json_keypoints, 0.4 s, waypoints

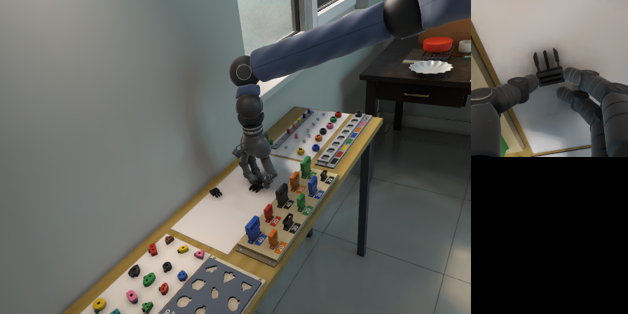R 825 -365 24, 0 -1 -100, 94 -33 1, 29, tips 0 -27 177, 15 28 178, -15 21 177. Base. Camera 304 387 691, 53 -66 -53, -83 -54 -16
{"arm": {"points": [824.3, -363.8, 143.9, 801.6, -357.3, 23.7, 847.9, -373.3, 24.1], "thumb": [0.0, -26.7, 176.7], "index": [15.2, 28.0, 178.3], "middle": [-15.2, 21.5, 177.3]}, "base": [0.0, 0.0, 0.000]}

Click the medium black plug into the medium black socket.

{"arm": {"points": [824.1, -364.0, 145.0, 801.6, -357.7, 24.9, 847.5, -373.5, 25.2], "thumb": [0.0, -26.9, 176.7], "index": [15.2, 28.6, 178.3], "middle": [-15.2, 22.3, 177.2]}}
